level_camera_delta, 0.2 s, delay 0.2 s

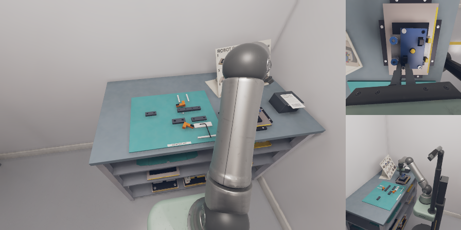R 374 557 570, -1 100 0, 24 0 -97, 9. Base. Head -9 49. Camera 660, 0 75 66, 100 0 0

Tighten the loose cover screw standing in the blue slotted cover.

R501502500499593499491 B500500500 E499500
